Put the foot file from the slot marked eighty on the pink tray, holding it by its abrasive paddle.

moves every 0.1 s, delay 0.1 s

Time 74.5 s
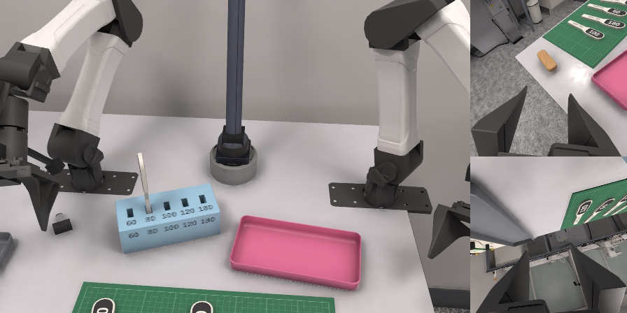C539 R416648381508560421599487500075 L580650363455566440448536578075

hold
L496499502500501500500
L489496504500502499500
L478493509498508495500
L467491515497517489500
L459490520495527483500
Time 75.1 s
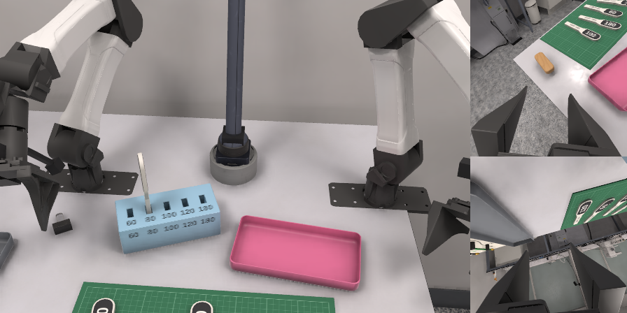C539 R416648381508560421599487500075 L574647365454567442456540581075

L455489523492535478500
L455488523489539476500
L455488523488541476500
L456488522486541478500
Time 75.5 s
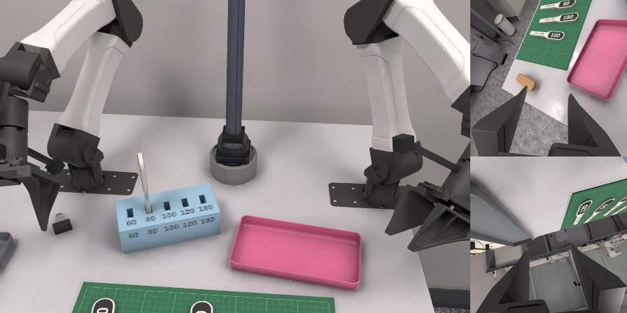C539 R416648381508560421599487500075 L557643374450575457510555583075

L456489522485540480500
L455489522483540481500
L454489522482540482500
L454489520480539484500
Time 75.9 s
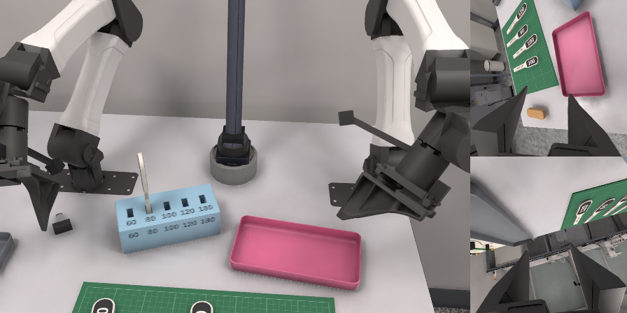C539 R416648381508560421599487500075 L537639384450581470569559543075

L454490520479539485500
L453490520478539487500
L452490519477539488500
L451491519477539490500
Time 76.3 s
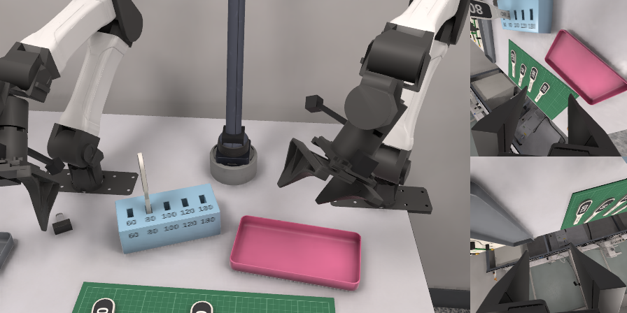C539 R416648381508560421599487500075 L521636391449582472586550491075

L450492519476539492500
L449492520475540494500
L448492520474540495500
L445493520474539497500
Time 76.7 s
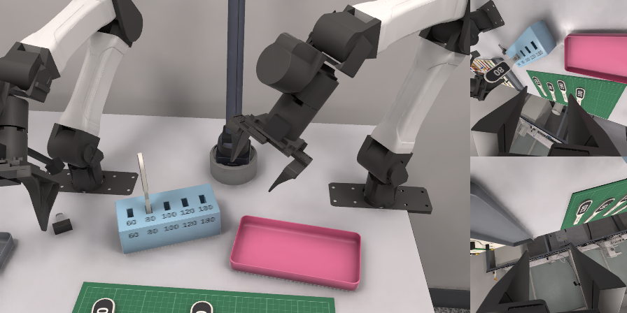C539 R416648381508560421599487500075 L502633399443578475569529433075

L443495520474538499500
L444498517480531501500
L449501512487520501500
L459503506494509500500
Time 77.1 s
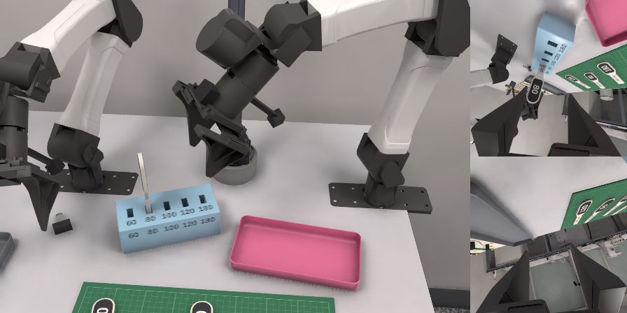C539 R416648381508560421599487500075 L481632406433572481531504405075

L470504502497503500500
L482503500
hold
hold
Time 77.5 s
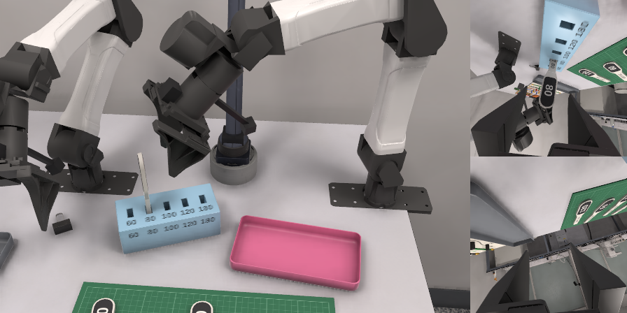C539 R416648381508560421599487500075 L471633407432571482526500404075

hold
L491500497499501501481
L485501494
L478502492499501500500
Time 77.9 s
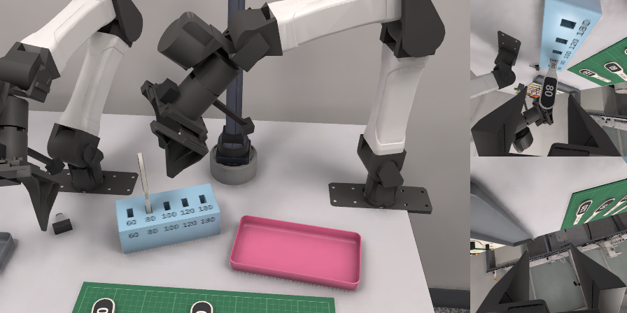C539 R416648381508560421599487500075 L469634407432571482526500403058

L475502489499501500500
L477503490
L483503493499500500500
L490502496499500500500
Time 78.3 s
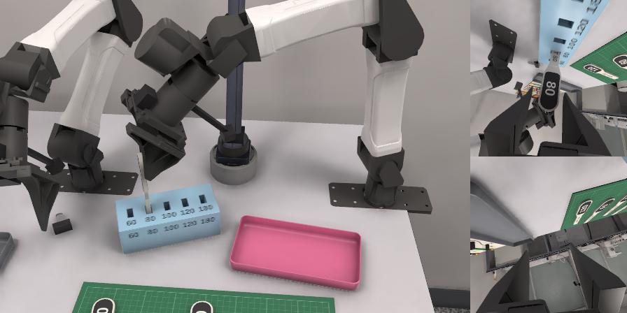C539 R416648381508560421599487500075 L461635404432571481525499403056

hold
hold
hold
L499500499500500500496
hold
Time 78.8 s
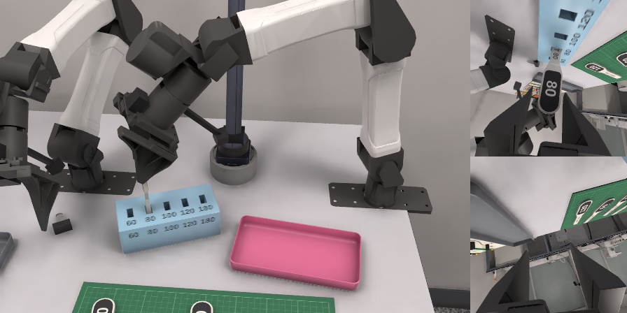C539 R416648381508560421599487500075 L460635403432571481525498403056

L498500498499500500496
hold
L499500497500500500496
hold
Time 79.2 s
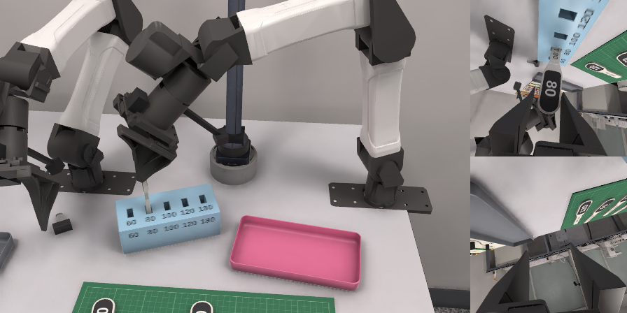C539 R416648381508560421599487500075 L459635403432571481525498403044

L499500499500500500496
hold
L499500499500500500496
hold
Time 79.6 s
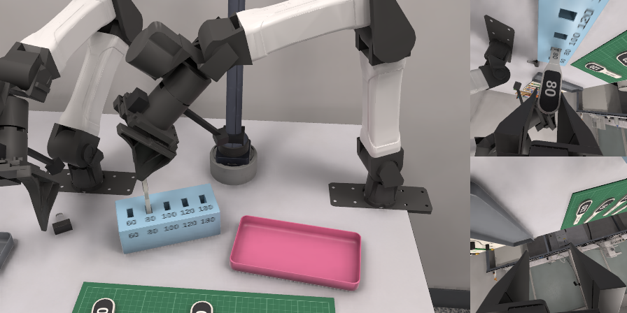C539 R416648381508560421599487500075 L460635403432571481525498403036

L499500499500500500496
hold
L499500499500500500496
L499500499
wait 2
L499493500
L499485499
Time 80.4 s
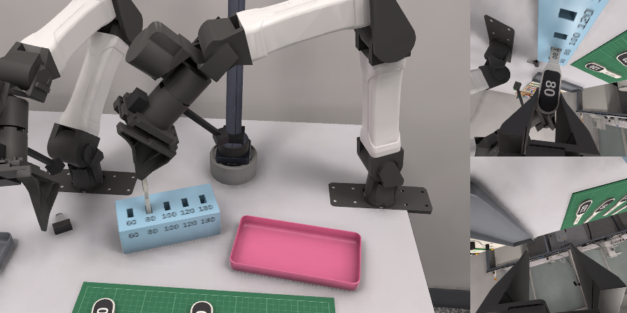C539 R416648381508560421599487500075 L460635403432571481525498403035

L499475498
L499468501
L500462499
L504459498499501499500
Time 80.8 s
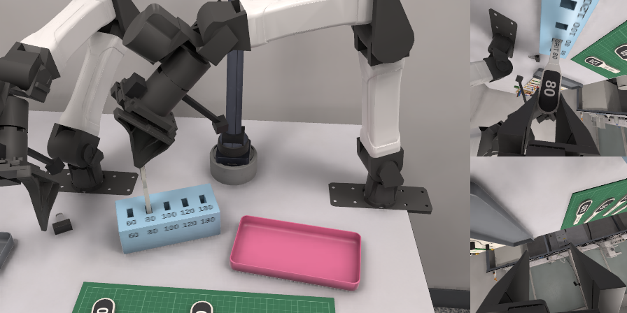C539 R416648381508560421599487500075 L460625403432571481525498403035

L520464497497504493500
L539473493495507487500
L553487489494510482500
L558499487494512479500
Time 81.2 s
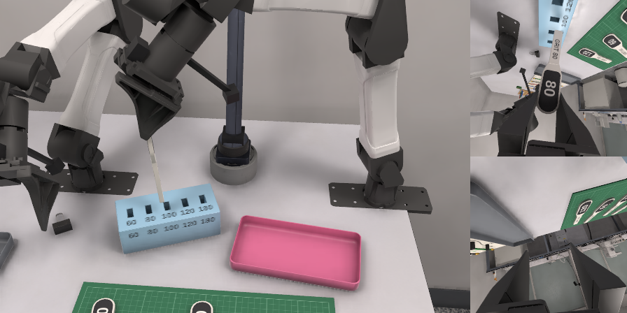C539 R416648381508560421599487500075 L470613401440578482518491402035

L560506488495514479500
L560508489498515480500
L560513489500516481500
L559518490502516482500
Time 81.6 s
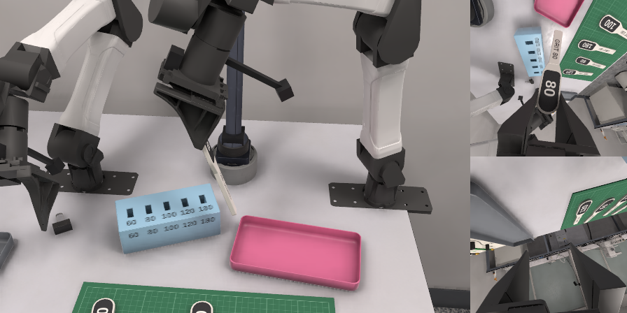C539 R416648381508560421599487500075 L493617396463592487495483402035

L558523492504516484500
L555525494505515486500
L548527493506513489500
L536526493506509492500
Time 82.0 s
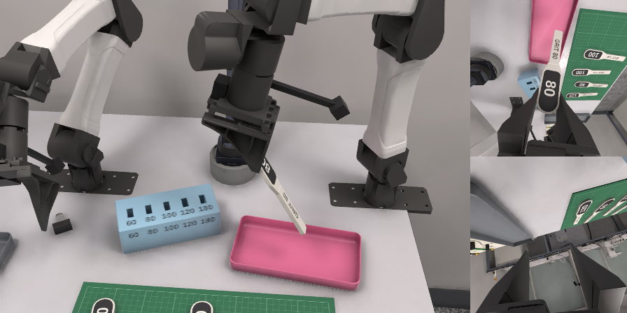C539 R416648381508560421599487500075 L515626392482598497471491405035

L525521495504504495500
L516515498
L508508499
hold
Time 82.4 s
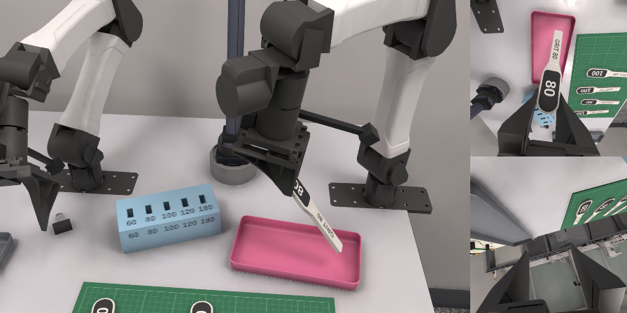C539 R416648381508560421599487500075 L523634389488599502466497406035

hold
hold
L502506502501501501507
L502514503
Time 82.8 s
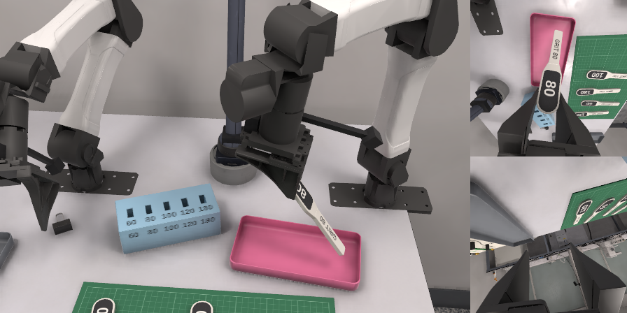C539 R416648381508560421599487500075 L524635389488599502465498406035

L498524504500502499500
L491530505500502499500
L483532507
L478533508500501500500
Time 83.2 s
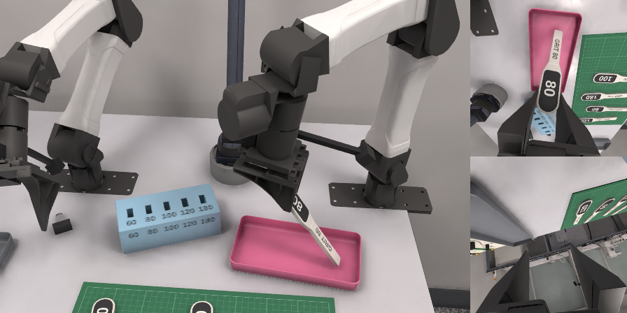C539 R416648381508560421599487500075 L521646391489599503463498407036

L477537509
L480542509
L484544508
L487542506
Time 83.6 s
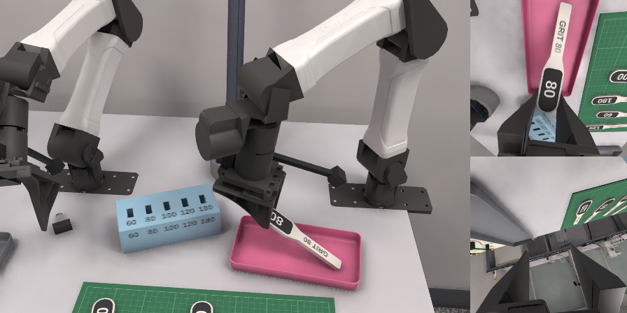C539 R416648381508560421599487500075 L513660394489599502463498407035

L491536505
L495529503
L498522502
L499516501
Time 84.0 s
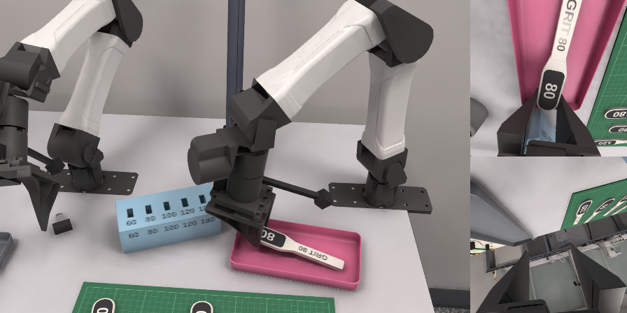C539 R416648381508560421599487500075 L511671395489599502463498407036

L499510501
L499506501
hold
hold
L499503501501500500514
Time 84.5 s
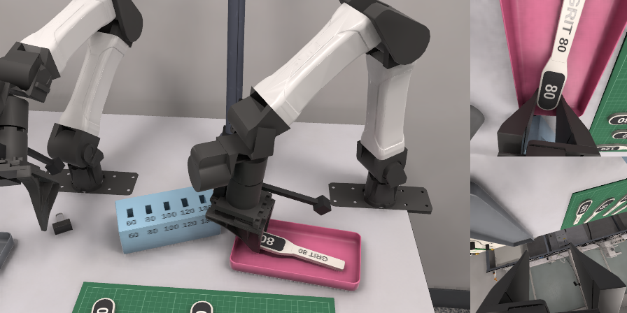C539 R416648381508560421599487500075 L511672395489599502463498407035

hold
hold
hold
L499501501
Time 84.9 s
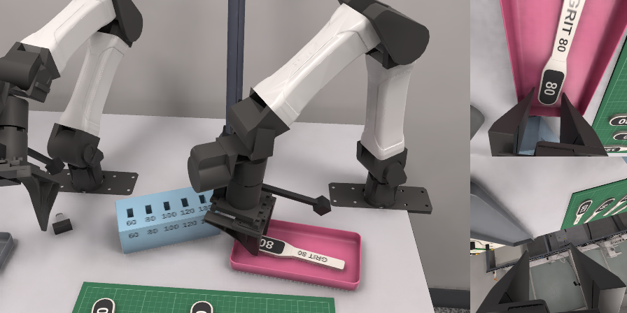C539 R416648381508560421599487500075 L511673395489599503463498407049

L499494501
L499485501
L499470500
L500457499
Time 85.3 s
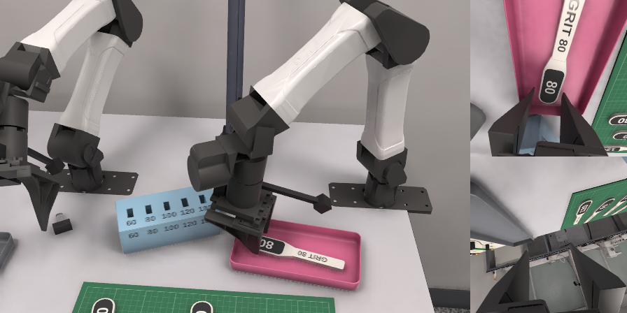C539 R416648381508560421599487500075 L511670395490599503463499407049

L500451500
L502453501500500501500
L503463501
L503474501
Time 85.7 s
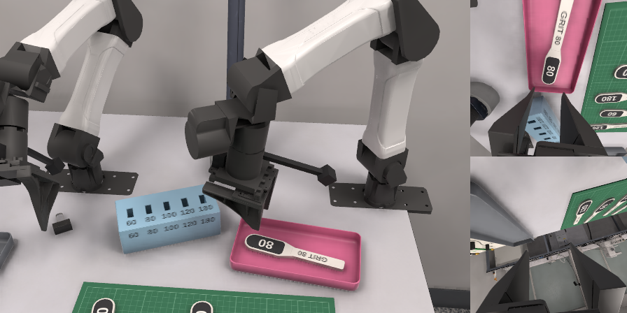C539 R416648381508560421599487500075 L512652395489599502463498407049

L501486500
L500493500
hold
hold
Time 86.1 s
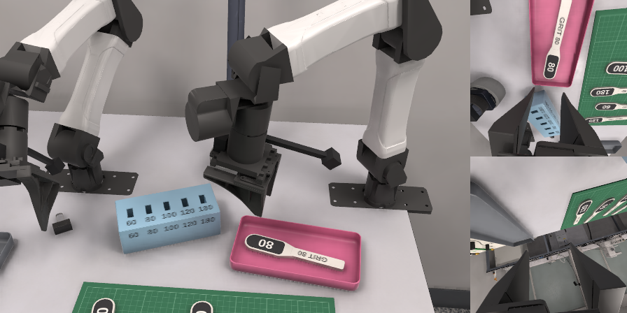C539 R416648381508560421599487500075 L512648395490599503463499407049

hold
hold
hold
hold
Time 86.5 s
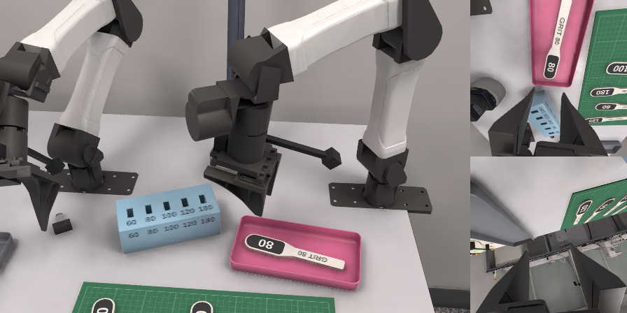C539 R416648381508560421599487500075 L512648395490599503463499407049

hold
hold
hold
hold
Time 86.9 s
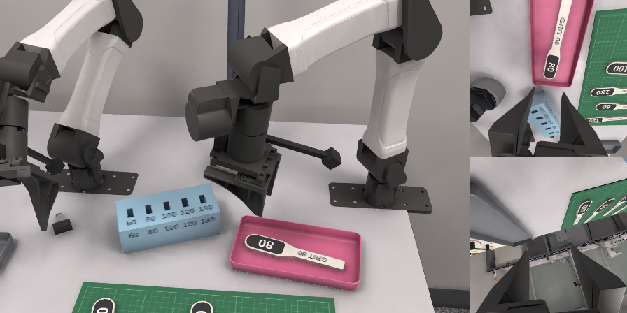C539 R416648381508560421599487500075 L512648395490599503463499407049

done
